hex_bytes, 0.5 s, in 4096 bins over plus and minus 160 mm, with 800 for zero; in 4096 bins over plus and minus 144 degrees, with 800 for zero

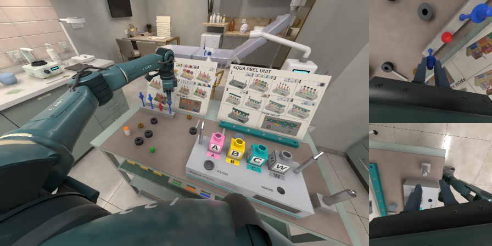R 444 254 90, 0 100 0, -3 0 -100, 39. L -81 356 561, 0 100 0, -14 0 99, 18. Base. Camera 479, 0 68 73, 100 0 0

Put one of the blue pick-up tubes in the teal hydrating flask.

800800800800800800A507FD7F4718800800800F03800800800
